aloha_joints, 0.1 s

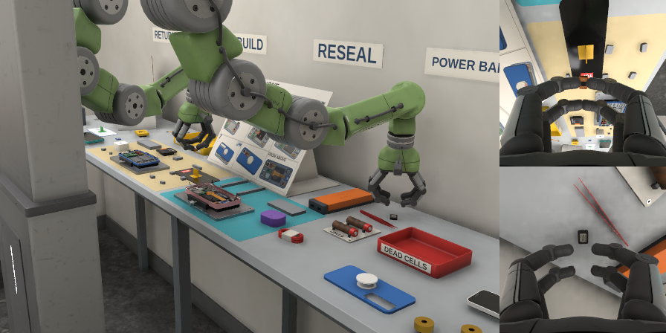R joints 1 27 25 47 148 113 13, 645 -184 32, 10 9 -99, -64 77 0, 23, tips 18 -19 131, 18 20 131, -18 19 131, -18 -19 130. L joints 22 -30 76 62 33 -127 15, 426 389 81, 2 23 -97, -100 10 0, 6, tips 18 12 131, 18 -11 131, -18 -6 129, -18 6 130. Torso joints 734. Base. Camera -359 -974 485, 56 78 -28, 81 -59 0
[0.377, -0.529, 1.333, 1.088, 0.574, -2.216, 0.260, 0.05, 0.018, 0.012, 0.131, 0.018, -0.011, 0.131, -0.018, -0.006, 0.129, -0.018, 0.006, 0.130, 0.017, 0.463, 0.439, 0.813, 2.586, 1.967, 0.229, 0.18, 0.018, -0.019, 0.131, 0.018, 0.020, 0.131, -0.018, 0.019, 0.131, -0.018, -0.019, 0.130, 0.734, 0.000, 0.000, 0.000]

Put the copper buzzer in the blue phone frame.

[0.523, -0.526, 1.289, 1.122, 0.546, -2.162, 0.105, 0.00, 0.018, 0.006, 0.127, 0.018, -0.002, 0.126, -0.018, 0.000, 0.126, -0.018, -0.001, 0.126, 0.016, 0.457, 0.441, 0.820, 2.590, 1.961, 0.232, 0.18, 0.018, -0.019, 0.131, 0.018, 0.019, 0.131, -0.018, 0.019, 0.131, -0.018, -0.019, 0.130, 0.734, 0.000, 0.000, 0.000]
